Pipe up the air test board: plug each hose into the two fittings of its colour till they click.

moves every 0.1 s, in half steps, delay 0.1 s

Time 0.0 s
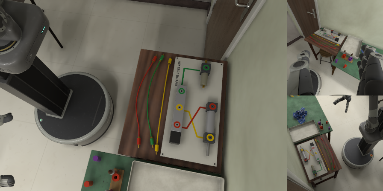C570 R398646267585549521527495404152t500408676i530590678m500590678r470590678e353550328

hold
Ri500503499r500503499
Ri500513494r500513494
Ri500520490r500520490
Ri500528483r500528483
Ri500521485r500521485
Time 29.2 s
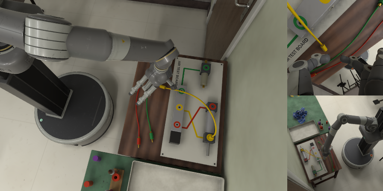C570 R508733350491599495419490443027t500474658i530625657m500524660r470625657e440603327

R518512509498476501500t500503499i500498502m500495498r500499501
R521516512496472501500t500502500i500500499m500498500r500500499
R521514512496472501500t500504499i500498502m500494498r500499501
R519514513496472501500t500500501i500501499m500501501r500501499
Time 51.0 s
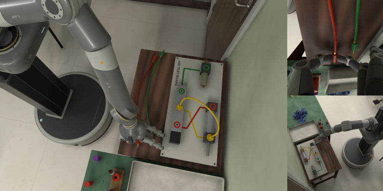C570 R487745285514595473599484496009t500482658i530609669m500514660r470605671e448598353

R514440497519518500500t500509495i500493504m500486492r500494503
R518448498525522498500t500510494i500496502m500483490
R518458498527526497500t500512493m500480488r500497501
R519468500526526495500t500514491i500499500m500478485
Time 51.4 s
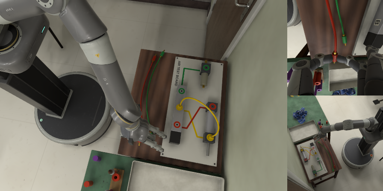C570 R489732285513598484597484481009t500482658i530600674m500514660r470597675e445593354

R520474502525526494500t500516490i500498501m500475483r500498501
R520478502527526491500t500517489i500498501m500473481
R520482502527526491500i500497501
R518486504524526490500t500519489m500471481
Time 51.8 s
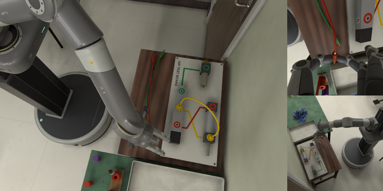C570 R494726286515599500590486459009t500482658i530598675m500514660r470595676e443591347

R519488506523526488500t500517490i500498501m500473483r500499500
R520488508523526486500t500516491i500497501m500475485
R517490507523526486500t500513493i500496501m500480488r500498500
R516494509520526485500t500511494m500483490
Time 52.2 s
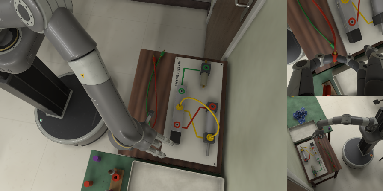C570 R498723288525596513579488439008t500482658i530595676m500514661r470594677e440591339

R518494511520526485500
R518494511519528483500t500509494i500501500m500486491
R518492511519528481500t500510494m500484491r500501500
R515494514516526480500i500502500r500502500e471486465
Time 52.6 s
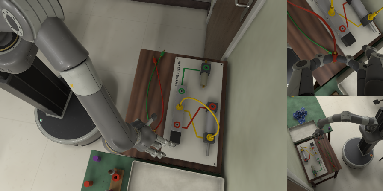C570 R503722290539590521563490423009t500482658i530592677m500514661r470592677e436589333

R515494514514526480500
R517496513514528480500t500512493m500481489
R520496514514528478500t500509494i500499500m500486491r500499500
R518496515513528477500t500510494m500484491
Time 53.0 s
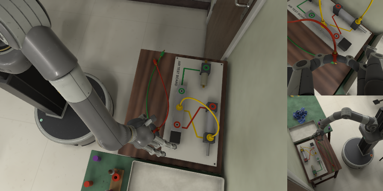C570 R507720293556580521544492411009t500482658i530594677m500514661r470594677e431587327

R516496516511528477500m500485491
R517496518509528478500t500511493i500501499m500483489r500501500
R519496519509526476500t500513492m500480487
R518496517506528475500t500511493m500483489
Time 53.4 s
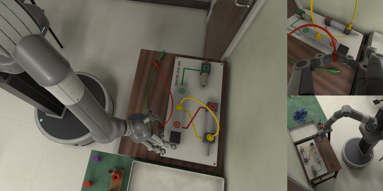C570 R511719297572568513523494403009t500482658i530593677m500514661r470594677e427586322

R520498514506528475500t500513492m500480487e513516500
R520498516504528475500t500514491m500477485
R523498518502528476500t500516490m500475483
R522498516502530474500t500518488m500472480
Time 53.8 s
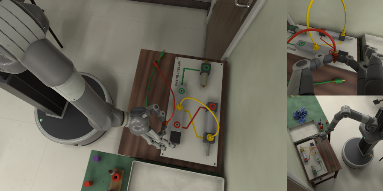C570 R516718300585553499502496400008t500482658i530594676m500514661r470594677e429589321

R522498514500530475500m500471479
R523500513499528477500
R527502512499526477500
R530504509497522480500
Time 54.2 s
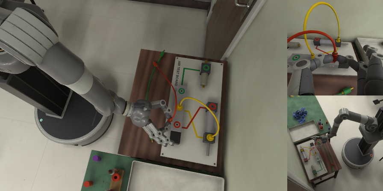C570 R521718303591537480480498402008t500482658i530594676m500514661r470594677e433596322

R531508504497518484500
R531510498499512490500
R526510495500508494500e516526509
R516506497t500516490i500499501m500475484r500498500
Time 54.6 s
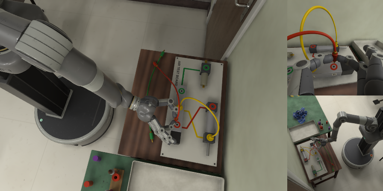C570 R528719303591527468467499406008t500482658i530594676m500514661r470594677e438606322

Rt500513492i500498501m500479487
Rt500510494i500497502m500484491r500497501
R497498499t500509495i500499501m500486492r500500501
R499502498r500501500
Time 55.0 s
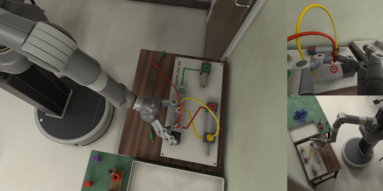C570 R530720303591525466465500406008t500482658i530593677m500514661r470592677e440608323

R500516500501500502500t500509494i500501499r500502499
R498530501
R498534501
R497530499
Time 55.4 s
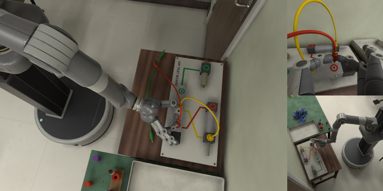C570 R530723303590526466465500406009t500482658i530593677m500514661r470593677e440610323

R498524501
R500518500
R500514500501500502500
R500508500
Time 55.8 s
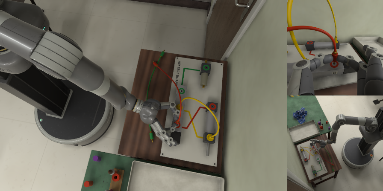C570 R530729303590526466465500406009t500482658i530593677m500514661r470594677e441616322

R500508500t500511493i500501500m500483489
R502508499t500513492m500480487
R502506499t500514491m500477485r500499500
R501506502t500516490m500475483
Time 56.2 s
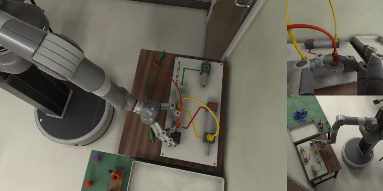C570 R530731303590527466465499406009t500482658i530594676m500514661r470596676e442617322

R501504502t500518488m500472480
Rm500471479
hold
hold
R500506500
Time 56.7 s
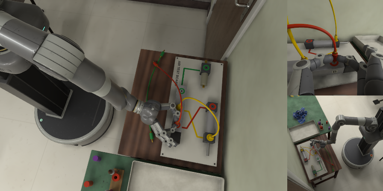C570 R530731303590527466465499406008t500482658i530594676m500514661r470596675e442617322

R500508500
R498512501
R500514500
R498516501
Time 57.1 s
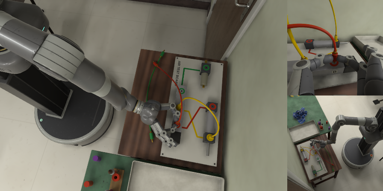C570 R530731303590526466465499406008t500482658i530594676m500514661r470596675e442618321

R498518501
hold
hold
hold
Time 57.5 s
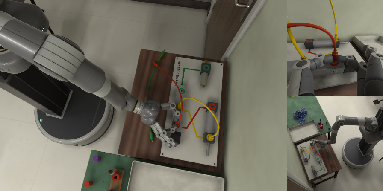C570 R530731303590526466465499406008t500482658i530594676m500514661r470596675e442618321

hold
hold
hold
hold
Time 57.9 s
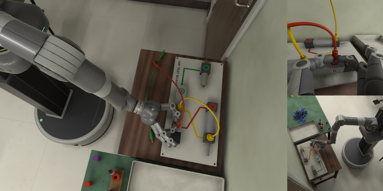C570 R530732303590526466465499406008t500482658i530594676m500514661r470596675e442619321

R498506501502500499500
hold
hold
R498500501499506496500
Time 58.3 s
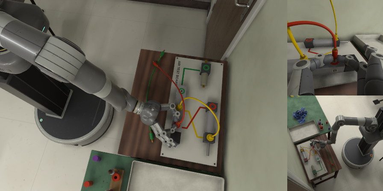C570 R530733303590526466465500406008t500482658i530594676m500514661r470596675e442619321

R498496501496512489500
R501496502492518482500
R501498504490524478500
R499500504495518485500
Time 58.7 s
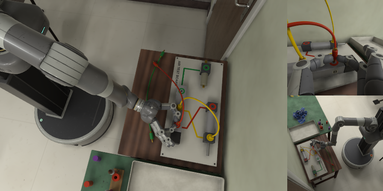C570 R530732303588516456456499410008t500482658i530594676m500514661r470595675e442625320

R501500502
R500500500499500498500m500472480r500499501
Rt500514491i500497501m500477485r500496502
Rt500511493i500494502m500482489r500493503
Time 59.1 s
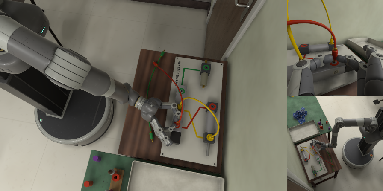C570 R530732303587511451451500413008t500482658i530594677m500514661r470595676e443631320

Rt500509494i500496501m500485491r500496502
R501498502t500511493i500501500m500482489r500498501
Rt500513492m500478486r500500501
R503502503i500503499r500501500e504502507
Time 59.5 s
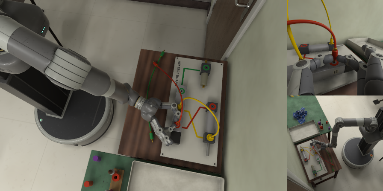C570 R530732303586511451451500413008t500482658i530591678m500514661r470594676e443631320

R501506502i500502499e504504507
R500508500
R500506500t500515490m500476484
Rt500517489m500474482
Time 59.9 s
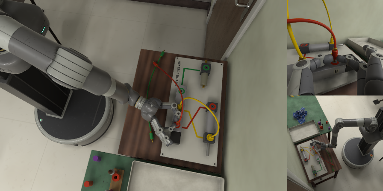C570 R530733303587511451451500413008t500482658i530594677m500514661r470596676e443631321

Rt500518487m500471479
hold
R500502500
R500504500
R498506501
R498508501
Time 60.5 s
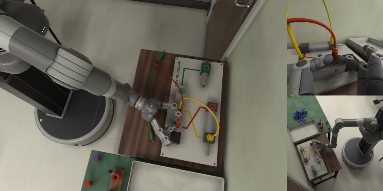C570 R530733303587511451451500413008t500482658i530594676m500514661r470596676e443632321

R498510501
R498510501
R498512501
R498512501
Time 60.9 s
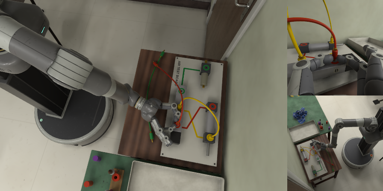C570 R530734303587511451451500413008t500482658i530594676m500514661r470596676e443633321

hold
hold
hold
Rt500511494m500483490
R498500501t500501499m500498499r500499500
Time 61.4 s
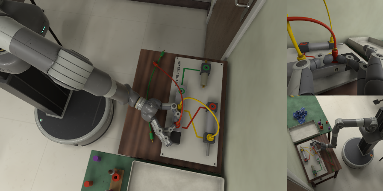C570 R530735303587511451451500413008t500482658i530594676m500514661r470596676e443634321

R498500501501498502500t500498500m500501500r500499500
R498496501501496504500t500497500m500503500r500501500
R504480499505490509500t500496500m500505500r500501500
R509466495506484513500t500496500i500507497m500506500r500507497
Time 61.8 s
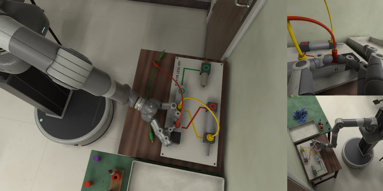C570 R530734303588514454453500412012t500480658i530594676m500515661r470597676e443632321

R514464491506482513500t500498500i500518490r500514492
R514474491506482513500i500520489m500502499r500514491
R509486495503490509500i500518488m500500499r500516489
Rt500501500i500513490r500515489
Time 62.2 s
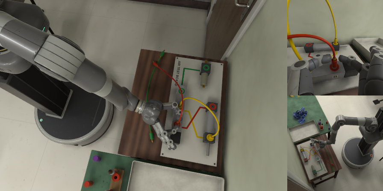C570 R533728302591523465464500407019t500478658i530613667m500520661r470610668e442618321

R500500500i500509492r500511491
Ri500506495r500506495
Rr500503497
Ri500502499
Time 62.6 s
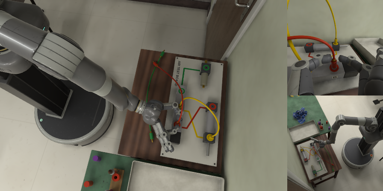C570 R533728302591524466465500406018t500479658i530624658m500520660r470623658e442616322

Rt500505500m500495500
R501500502
R501502504t500500499m500495500
Rt500498500m500495500
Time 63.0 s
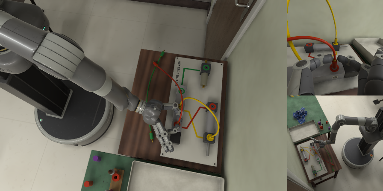C570 R533728302591524466465500406011t500482658i530623658m500516660r470624657e442616322

R500500500t500500499m500499499
R499500498t500506497i500499500m500492495r500497503
R499504496t500510495i500495504m500488493r500493506
R499508496i500492507m500489494r500493506
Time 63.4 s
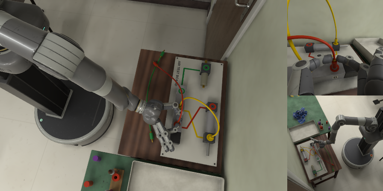C570 R533728302591524466465500406008t500482657i530620661m500513659r470623658e442617322

R497512499t500509496i500493505m500488494r500492506
R497516499t500510495i500495504m500485492r500492506
R496522499t500512494i500495503m500483490r500492506
R496526499t500514493i500494504m500479487r500492505
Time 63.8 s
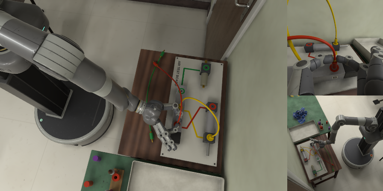C570 R533728302591523466465500406005t500484656i530611668m500512658r470613666e442618322

R496530499t500515492m500476485r500492505
R494534502t500516491i500495503m500474483r500492505
R494532502t500516491r500492505
Rr500493504
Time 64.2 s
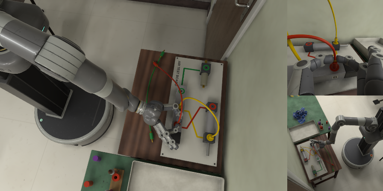C570 R533730302591523466465500406004t500484656i530605672m500512658r470604672e442619321

Rt500516491i500497501r500496502
hold
Ri500496502r500497501
R490530501503500501500i500495502
R492522501
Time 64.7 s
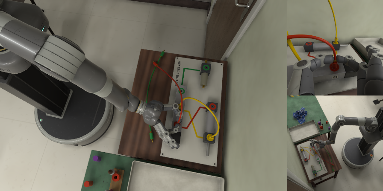C570 R533730302591523466465499406004t500485656i530600674m500512658r470599675e442619322

R496508499i500496502m500474483r500496502e504502505
R498500501
R498496501
R498498501
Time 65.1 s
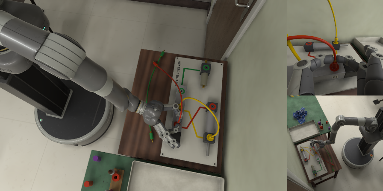C570 R533729302591525466465500406003t500485656i530596676m500511658r470597675e442618322

R498506501
R498510501
hold
hold
